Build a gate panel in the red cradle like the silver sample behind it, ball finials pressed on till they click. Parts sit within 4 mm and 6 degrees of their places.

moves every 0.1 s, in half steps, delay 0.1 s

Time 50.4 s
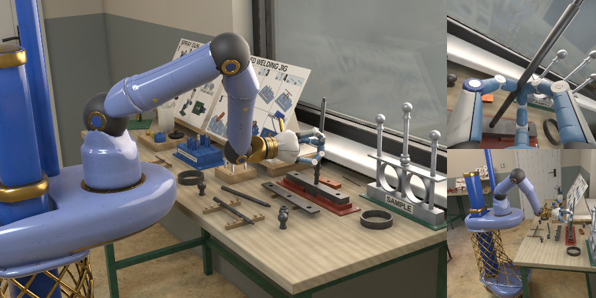C518 R557638679594505535535499406004t500483632i505505632m494504632e498565616

R493514498
R498518499
R498518501
R500514500
R500510500
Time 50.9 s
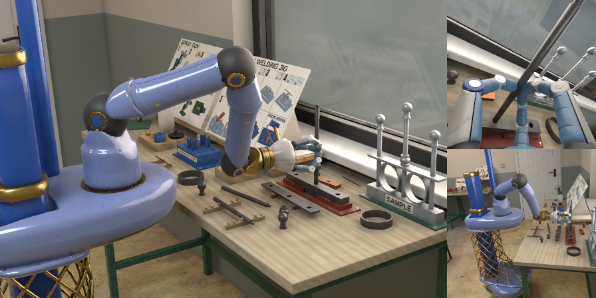C518 R556643679594502535535500406004t500483632i505505632m494504632e500571617

hold
hold
hold
Re500490521
R500502500e498474557
Re494466585
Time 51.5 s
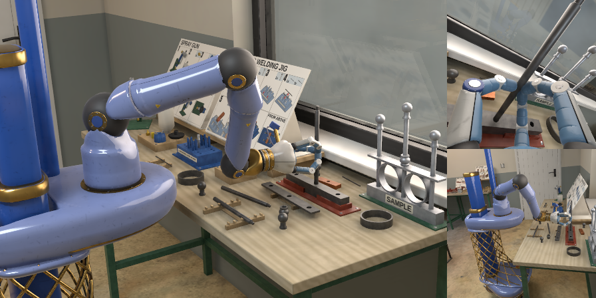C518 R556643679594502535535500406004t500483632i505505632m494504632e500569622

Re490466593
R500502500498502501500e486472592
Re483482591
Re479486592
Rt500508495i490493491m510493491e480492579
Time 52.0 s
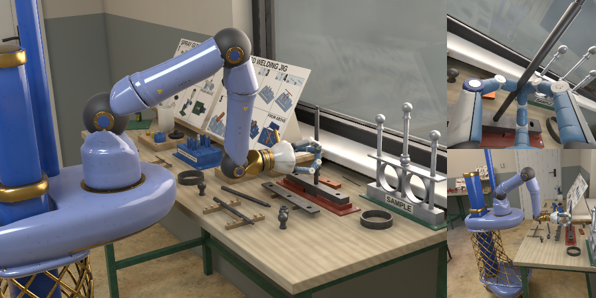C518 R556643679594502535535499406004t500483632i505505632m494504632e497562645

R500502500t500501499i498499499m502499499
R498502499t500499500i501500500m499500500
R493502496t500499500i501501500m499501500
R486500496t500499499i501501499m498501499
R477498492t500498499i502501499m498501499
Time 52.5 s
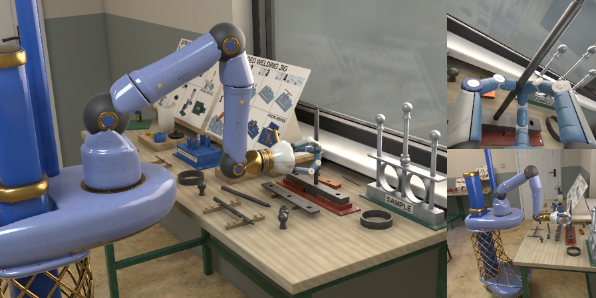C518 R555643678594502535535499406009t500481633i507506633m493506633e495561650

R467498489t500493500i509504500m491504500
R462496486t500492500i512505500m489506500e499498504
R458496485t500496500m490505500e499498504
R451496483501498504500t500501500e496496501
R453498483503498510500t500503500m497501500e494486493
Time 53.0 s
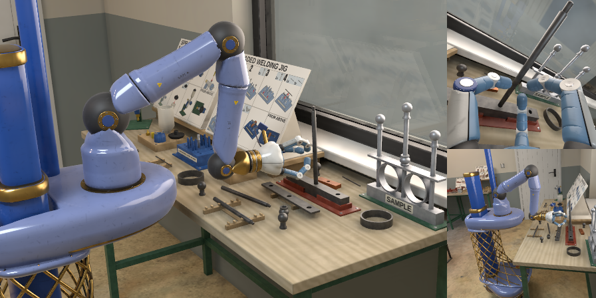C518 R545642675594503535535499406029t500474632i518511632m482511632e495560651

R466500489506498519500
R484502496509498529500
R502502506511500543500
R505498511512502555500
R497492511513508563500
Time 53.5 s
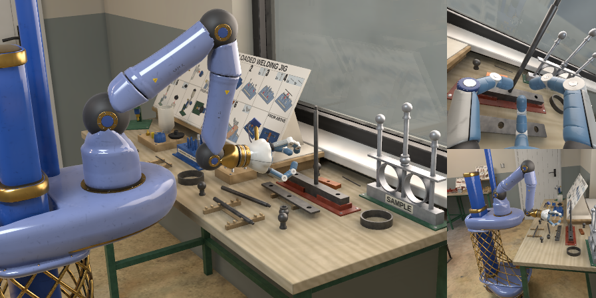C518 R540643674590524537534516407030t500477632i519511632m480512632e486545645

R487486506512516569500
R474480504510522570500
R465476500508528569500
R458476498505532567500
R455478497504534563500
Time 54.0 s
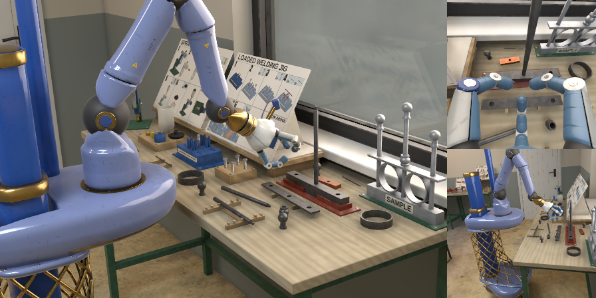C518 R533640675568568527499537407030t500477632i519511632m480512632e459523640

R460484497503530551500
R465488500502526543500
R468490499499526540500
R464492498497532545500
R458494494492540550500e487510554
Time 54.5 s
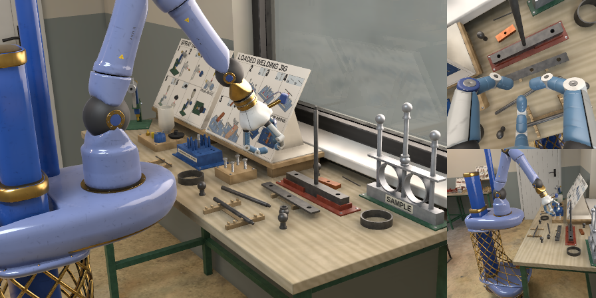C518 R522637675538591516459532415030t500477632i519511632m480512632e445520652

R457502490490542549500
R464512490487538541500
R471534494488530531500
R478556496490522524500
R488566495494512514500
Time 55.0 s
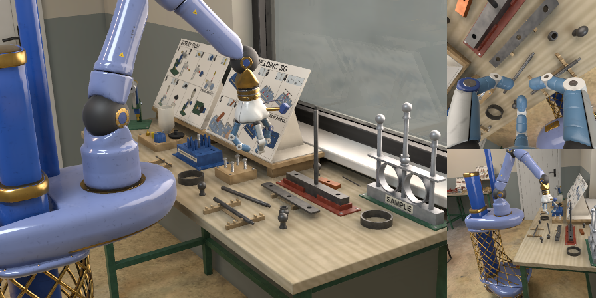C518 R511641673505600502426505433030t500477632i519511632m480512632e450525663

R495566497
R498542499499502502500
hold
hold
hold
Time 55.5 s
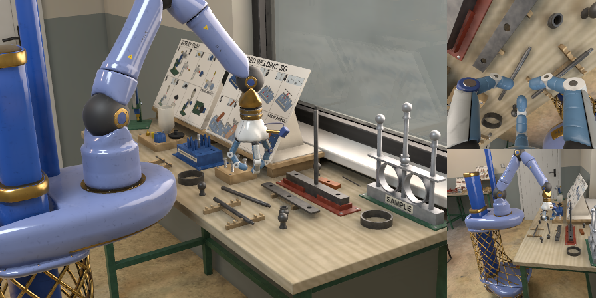C518 R509652673499600499423499436030t500477632i519511632m480512632e455529668

R496516507
R488534516
R482554522501498498500
R478570525
R485576519
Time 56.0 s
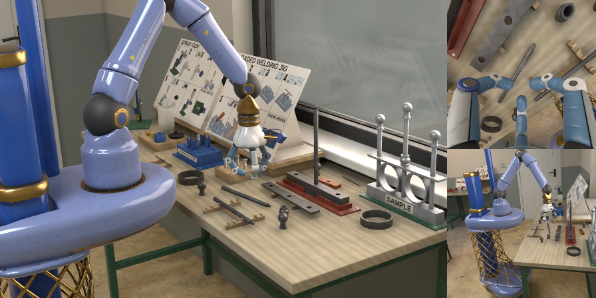C518 R507661676500600500424500435030t500477632i519511632m480512632e459534672

R491572511
R495554504
R498534501
R500516500
hold
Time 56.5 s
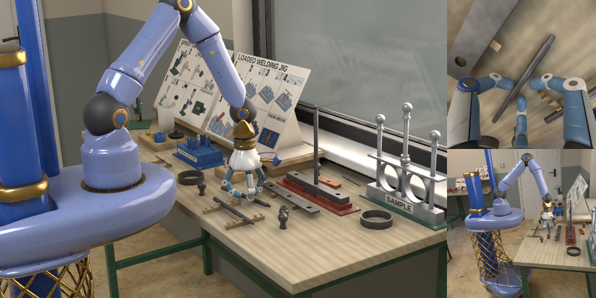C518 R505675678500600500424500435030t500477632i519511632m480512632e466541676

hold
hold
Rt500505500i496498500m504497500
hold
Rm504497500
Rt500503500i496498500m504498500
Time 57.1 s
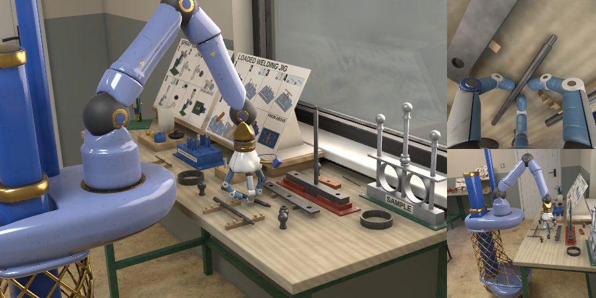C518 R505675678501600500424500435022t500481632i517510632m483510633e467541675

Rt500503500i496498500m504498500
Ri496498500m504498500
Rt500501500i496497500m504498500
Rt500498500i496497500m504497500
Ri496497500m504497500
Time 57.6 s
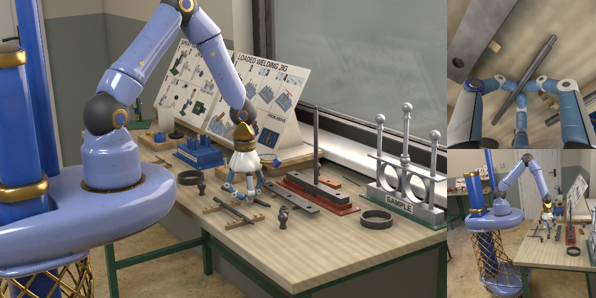C518 R505675678501600500424501435014t500483632i512507633m488507633e466541675

Ri496497500m505497500
R500500500i496497500m505497499
Ri496497500m505497499
Ri495497499m504497499
Rt500506498i494496495m506496495
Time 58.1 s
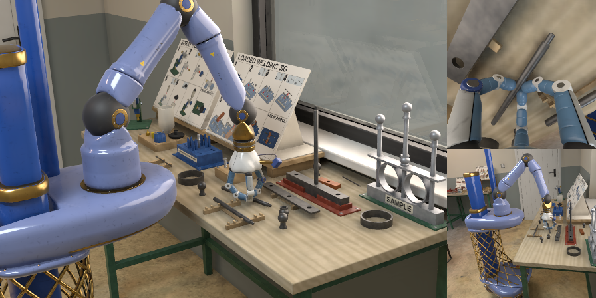C518 R505675678501600500424501435008t500481633i507504633m493505633e466541675

Rt500511494i488493489m512492489
Rt500515491i484491483m517490483
R500492500
R500476500t500515491i484489484m516489484
R500460500
R499450498500498500500
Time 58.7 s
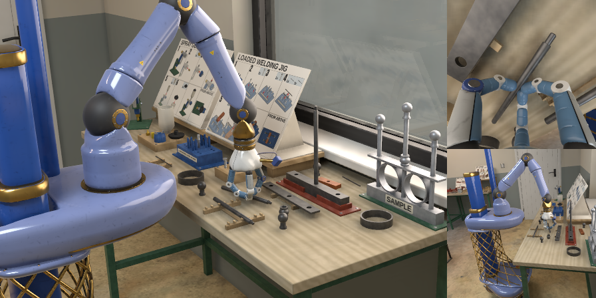C518 R505672679501600500424501435005t500483632i506505632m495505632e463538675

R504438501503494497500
R510420505505488490500
R519410513509478481500i484489484
R527412521512466469500
R537420527513456461500
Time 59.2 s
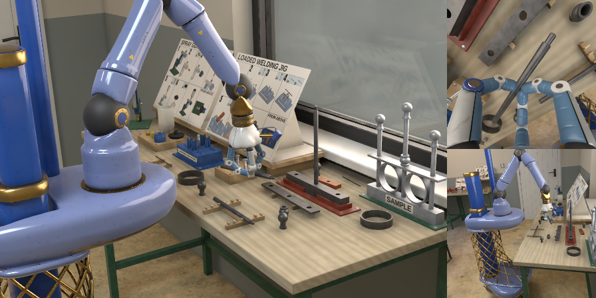C518 R508653681511599506433512426005t500483632i506505632m495505632e450526664

R542430527514452454500
R539442526510456455500
R534454523506462458500
R530464522503468462500
R533464521502468458500
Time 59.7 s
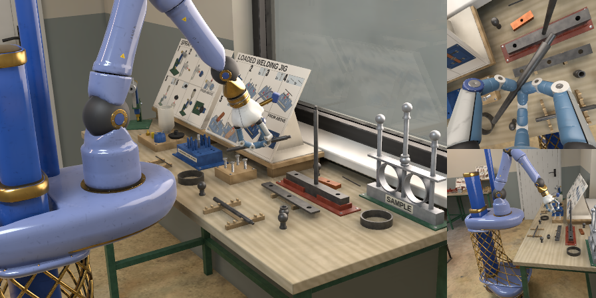C518 R519637688542587524476537410005t500483632i506505633m495505632e447519648

R539460526499464448500e527500444
R545456531497462442500e528506469
R543462539497462440500e535512492
R545470539494466439500
R548476536489470436500
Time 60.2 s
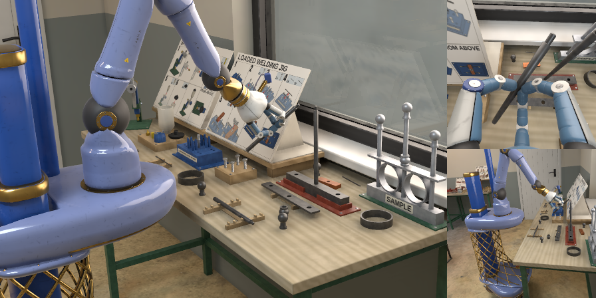C518 R531626695569561540524532408005t500483632i506505633m495505632e455521641

R548486534488476439500
R547498532490482447500
R546518530491488457500
R545542531493492469500
R538554524496496480500
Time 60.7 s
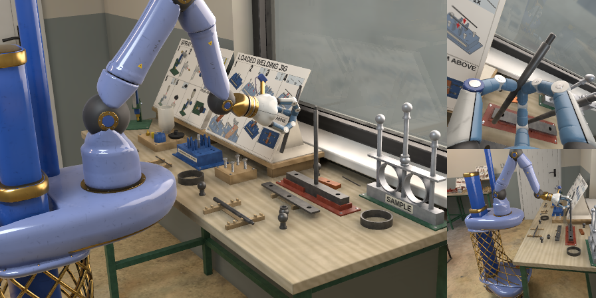C518 R544625704583529548549504413005t500483632i506505633m495505632e474534649

R530556518
R517540509
R506520505500500500500
hold
hold
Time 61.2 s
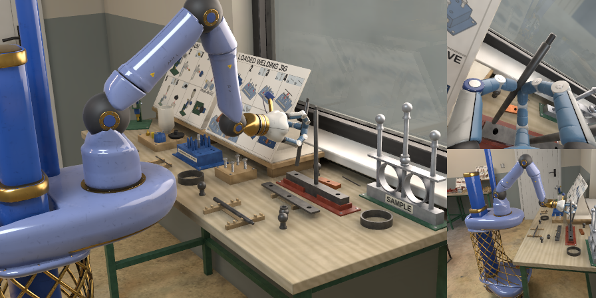C518 R549634708584524549550500414005t500483632i506505633m495505632e482543653

hold
hold
R502500499
R503502497499500504500
R507504496498502509500
R509502495499502511500
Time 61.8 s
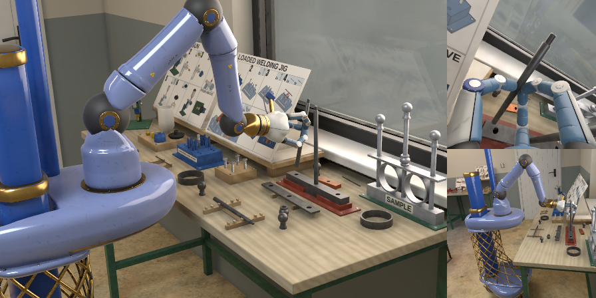C518 R550635707583527548550501413005t500483632i506505633m495505632e482543652

R509504495499502511500
R504504493
R500504492
R497504490
R497506488
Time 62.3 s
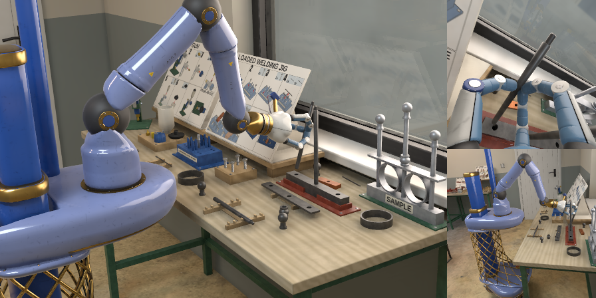C518 R551636705582531548549503413005t500483632i506505633m495505632e482542651

R497506488
R497506490
R498504492
R498506494
R499508498
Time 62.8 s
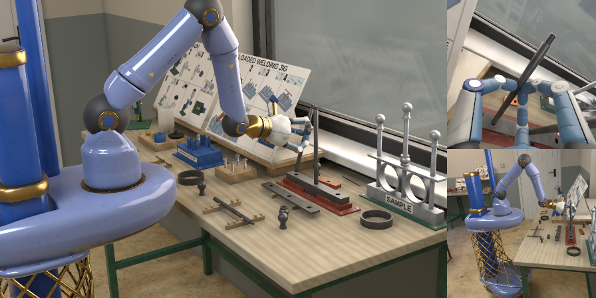C518 R551638703582531548549503413005t500483632i506505633m495505632e483543650

R500508500
R500506500
R500506500
R500508500
R500508500
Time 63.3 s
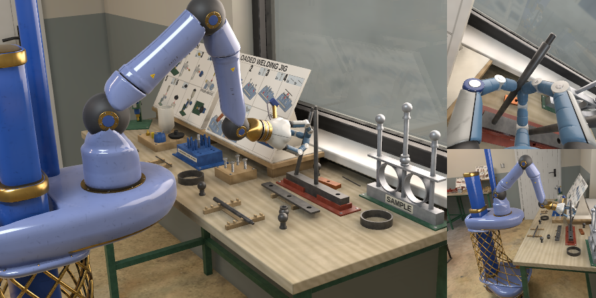C518 R551641703582531548549503413005t500483632i506505633m495505632e484545651

R499506498
R498498499
hold
hold
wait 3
R504500501
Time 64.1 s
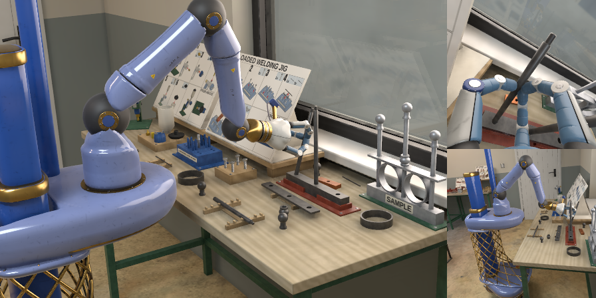C518 R551641703582531548549503413005t500483632i506505633m495505632e484545651

R505500503
R498498499504500493500
R488496493508500485500
R482498489511500482500
R480500489513500480500
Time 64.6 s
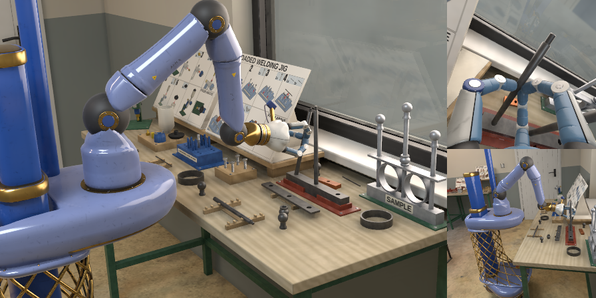C518 R549640702585522549549503413005t500483632i506505633m495505632e487548651

R478502488514500477500
R480506487513500480500
R485510490509500487500
R493514496
R498518501
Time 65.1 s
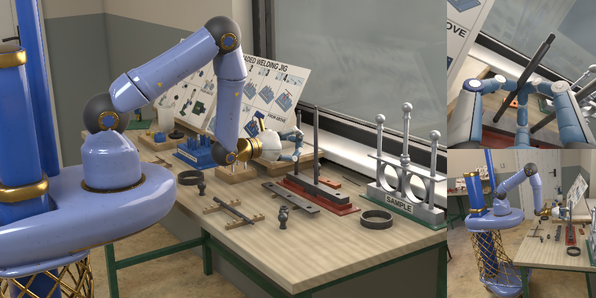C518 R545642700586506550550503413005t500483632i506505633m495505632e493558653

R500518500
R500514500
R500512500
R500508500
hold
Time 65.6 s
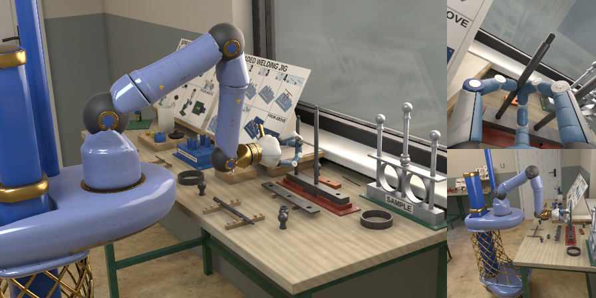C518 R545645700586505550550503413005t500483632i506505633m495505632e495562653

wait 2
R500502500t500512492i486490486m513490486
R498502499t500505497i497496494m503496494
R495500497t500497500i509504499m490504499
R490500495t500494501i514506500m485506500
R480498489t500493501i513506501m485506501
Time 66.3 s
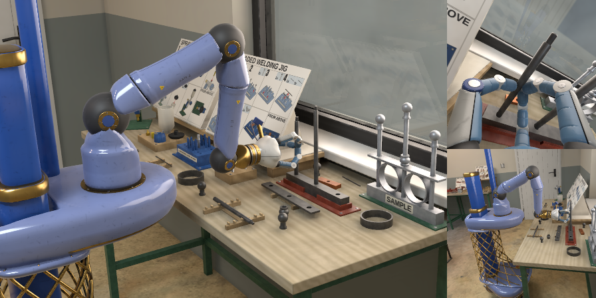C518 R543645699586506550550503413015t500481632i512507631m489508631e495562653

R472496483
R467496479t500499500m497502501
R464496477
R459496475501500502500
R458498471502500508500
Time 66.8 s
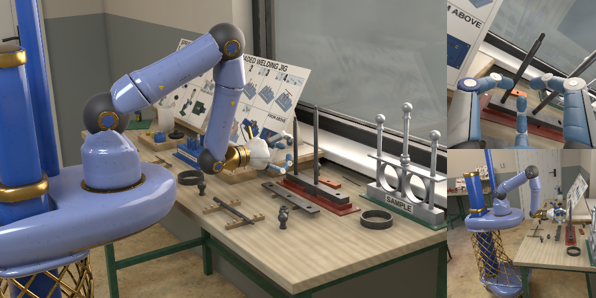C518 R534645694586507550550504413030t500477633i520512633m480512633e495561652

R474502474504502520500
R494504481505504532500
R512504484507506544500e463428465
R521502485508510556500
R513496480507518565500
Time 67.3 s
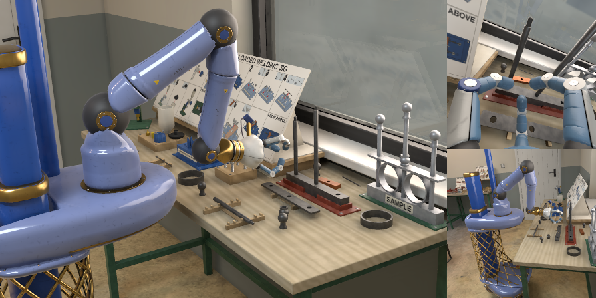C518 R533646688583531547541524412030t500477633i520512633m480512633e488547644

R499488469506524569500
R480480460504532570500
R464474450502538568500
R450470444501542566500
R444470437502546562500
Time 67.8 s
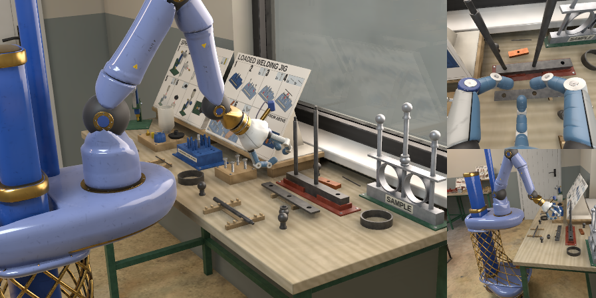C518 R526642676562574527492540409030t500477633i520512633m480512633e460523636

R452476450502538548500
R464484465500526534500
R474488470499522525500
R475490472499520523500
R474490470499520523500e469496524
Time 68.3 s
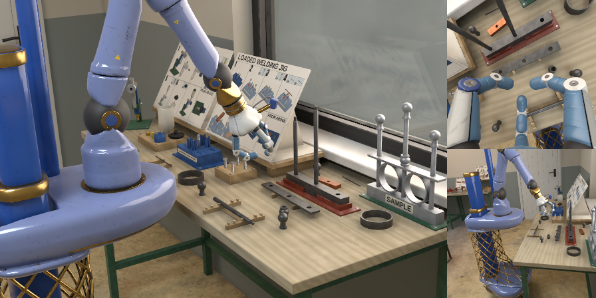C518 R515638666541590516457535417030t500477633i520512633m480512633e442517643

R464490456498530530500
R447488434496544543500
R439492428493550546500
R445498435490546543500
R458516450491536532500
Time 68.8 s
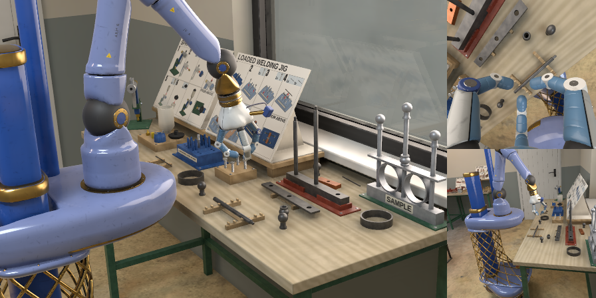C518 R501635652512599505422512439030t500477633i520512633m480512633e437516641

R471538465492526523500
R483556478494516514500
R492564488496506507500
R496550495
R499522496
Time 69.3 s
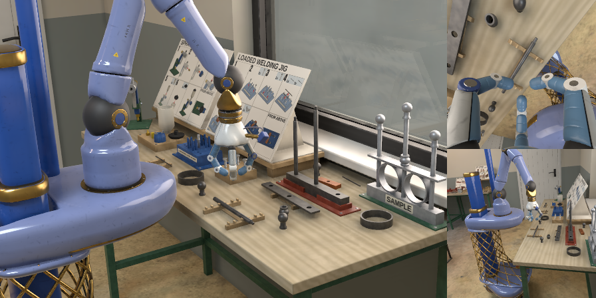C518 R496648646500600500413500450030t500477633i520512633m480512633e448520650

R499504498
hold
hold
hold
R498514507
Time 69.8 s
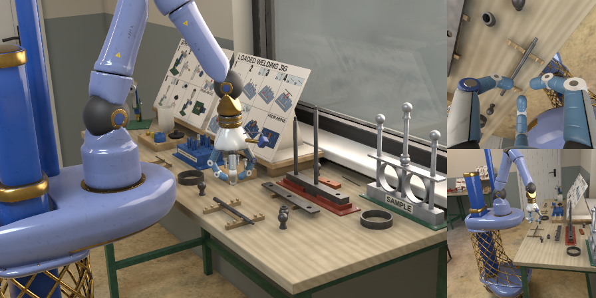C518 R496649646500600500414500450030t500477633i520512633m480512633e449520651

R494532516
R490554522500502500500
R488570522
R490574515
R494568508
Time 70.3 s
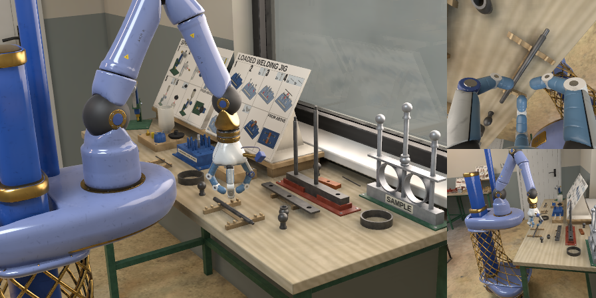C518 R494664651500600499413500450030t500477633i520512633m480512633e460527657

R497550503
R498532501
R500514500
hold
R500500500
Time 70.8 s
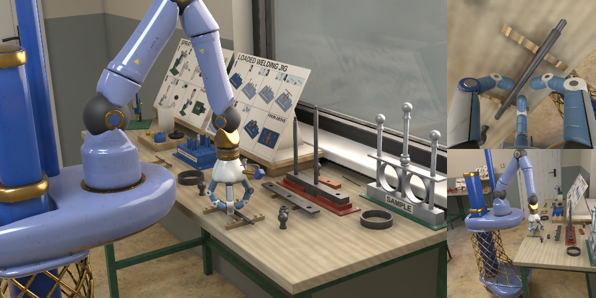C518 R493672651500600500413500450030t500477633i520512633m480512633e468532656

hold
Rt500504500i498499500m502498500
R500504500t500506500i496497500m504497500
R500508500t500506500
R500506500t500504500i496497500m504498500
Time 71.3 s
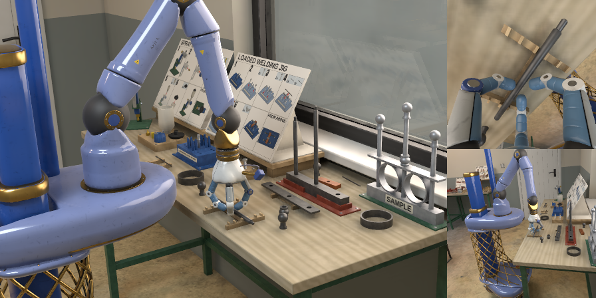C518 R493673651500600500413500450022t500482633i517510633m483510633e469533656

Rt500499500i496498500m504498500
Ri496498500m504498500
Ri495498500m504497500
Ri495497500m504497500
Rm504497500
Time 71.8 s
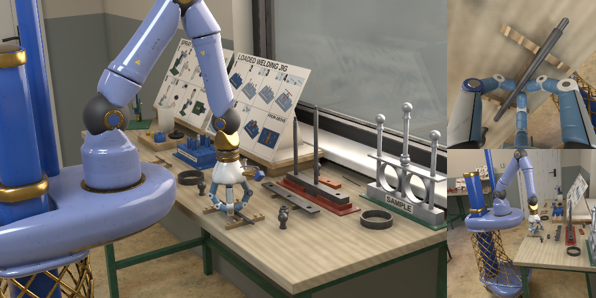C518 R493673651500600500413500450015t500481633i512507633m488507633e470533655

Ri495497500m500500499
Ri495497500m499501500
hold
Rt500502499m500499500
Rt500507497i494495494m507496496
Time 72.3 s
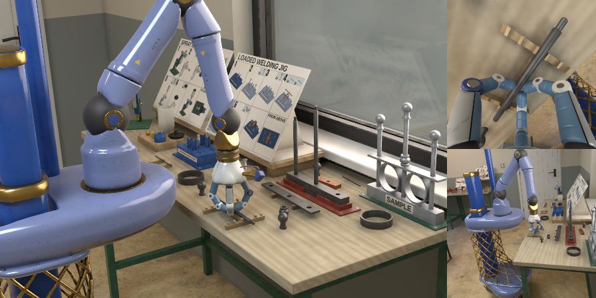C518 R493673651500600500413500450012t500481633i507505634m489507633e470533655

Rt500512493i488492488m513492490
Rt500515490i484489483m517490485
Ri486490486m514491488
Ri485489486m514490488
R499496498t500513492
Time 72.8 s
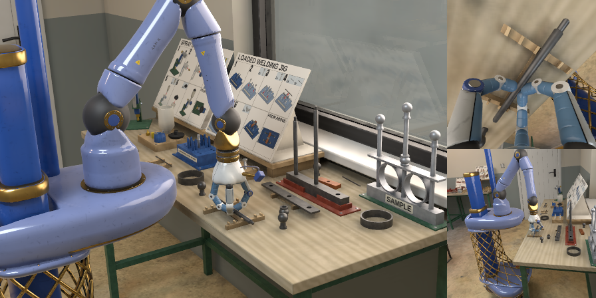C518 R493673651500600500413500450005t500484631i505505631m493505631e470533655

R499484498
R500468500
R501456502
R502448501500498500500
R513436500501492496500
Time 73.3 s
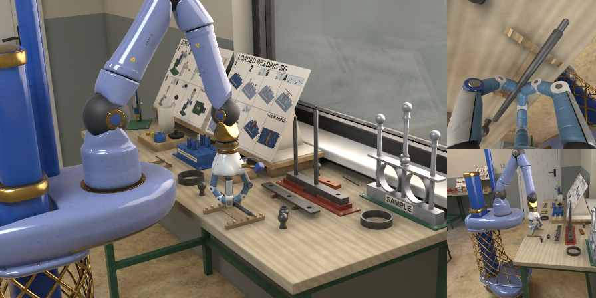C518 R494664651501600500413501450005t500484632i504505632m493505631e461527657

R524426503502486487500
R543426506503474474500
R563436508502462466500
R577444513502456458500
R581450513498454452500
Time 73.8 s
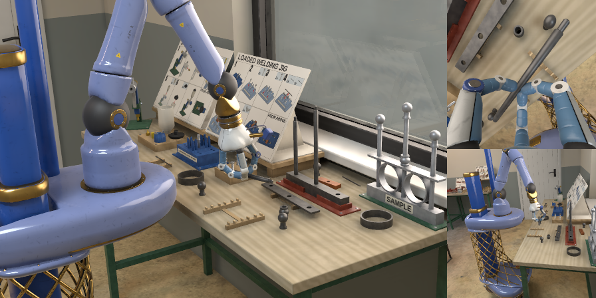C518 R507647653525597506433522429005t500484632i504505632m493505631e446519647

R569460509496462457500
R556470506494472464500
R548476507495476468500
R555472509494474464500
R574466511489468455500
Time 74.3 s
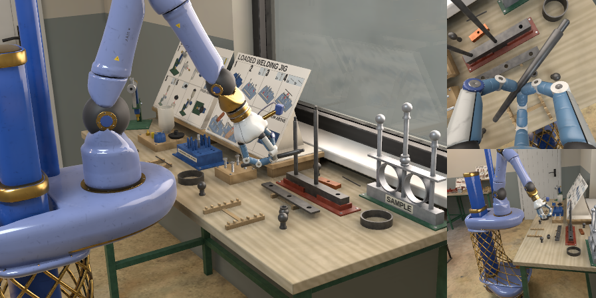C518 R524638655553584511465534412005t500484632i504505632m493505631e448518634

R589464517484466446500
R593468518483466442500e559524487
R595472518478470440500e572534495
R599476517476474440500e585544500
R598484515475480443500e592554502
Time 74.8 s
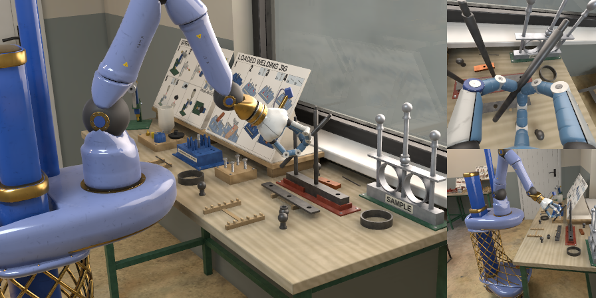C518 R550629659584552517507521403005t500484632i504505632m493505631e464525630

R591494512476486449500
R579512512481492458500
R567534509487496470500
R552548507490498482500
R537550506
